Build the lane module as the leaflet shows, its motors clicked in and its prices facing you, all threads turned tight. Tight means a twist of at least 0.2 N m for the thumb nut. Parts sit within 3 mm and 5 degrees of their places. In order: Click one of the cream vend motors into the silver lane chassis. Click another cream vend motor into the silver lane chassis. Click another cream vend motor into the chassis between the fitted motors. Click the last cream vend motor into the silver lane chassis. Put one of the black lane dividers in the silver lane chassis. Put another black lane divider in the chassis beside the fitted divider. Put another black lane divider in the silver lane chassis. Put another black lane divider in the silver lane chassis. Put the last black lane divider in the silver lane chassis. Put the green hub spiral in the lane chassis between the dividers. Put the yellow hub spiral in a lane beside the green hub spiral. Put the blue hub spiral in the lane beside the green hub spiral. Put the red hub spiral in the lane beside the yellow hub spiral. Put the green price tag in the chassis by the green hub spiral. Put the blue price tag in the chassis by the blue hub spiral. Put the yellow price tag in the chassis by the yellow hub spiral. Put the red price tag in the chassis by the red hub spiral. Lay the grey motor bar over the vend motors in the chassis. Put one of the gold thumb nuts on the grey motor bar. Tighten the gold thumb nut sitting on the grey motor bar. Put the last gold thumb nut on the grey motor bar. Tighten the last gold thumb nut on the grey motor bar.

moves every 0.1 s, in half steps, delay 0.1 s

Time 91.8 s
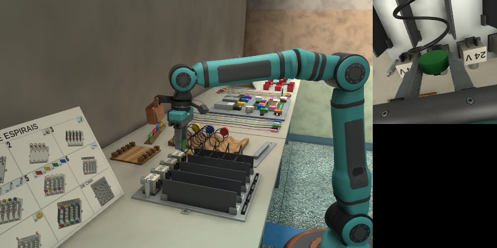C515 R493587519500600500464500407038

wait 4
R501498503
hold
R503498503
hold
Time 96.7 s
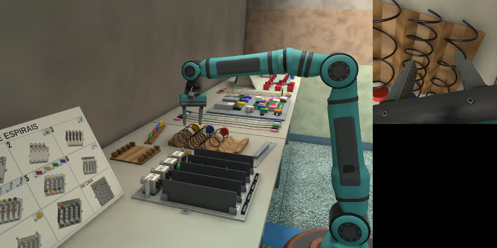C515 R506590601500600499400500490056

R521498640501550498500
R521500638502546501500
R520502636502544501500
R519510618502536501500
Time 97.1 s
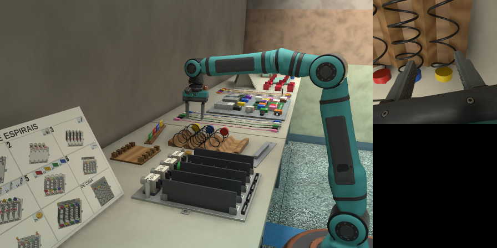C515 R509590625500600499402500522056

R513516594501528498500
R510514554503516499500
R505506524
hold
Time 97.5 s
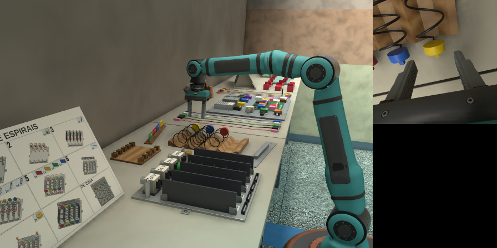C515 R512593644500600499408500540056

hold
R501498498500500500500
R501502498
R502520496
R502544496500498500500
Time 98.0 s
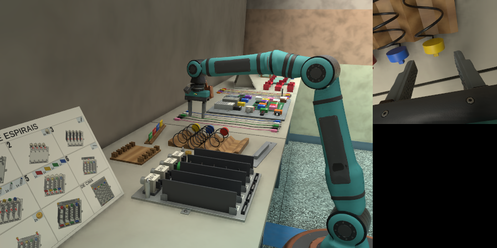C515 R512593644500600500408500540056

R502560496
R501564498
R501554498
R503542499
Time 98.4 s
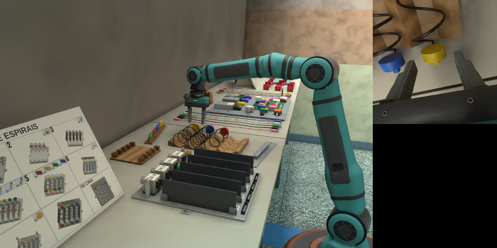C515 R512602644500600500408500539056

R503522499
hold
hold
hold
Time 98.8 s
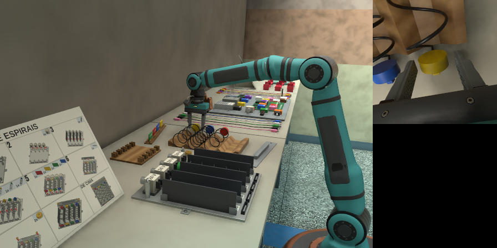C515 R512608644500600500408500539056

hold
hold
R502498496
R500496494
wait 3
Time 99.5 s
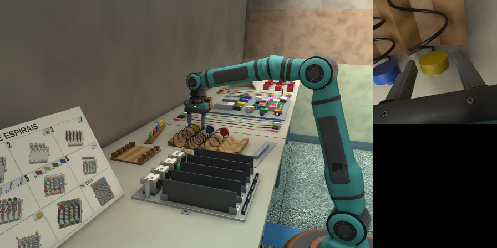C515 R512608643500600500408500539056

hold
R503498499500500500468
hold
hold
hold
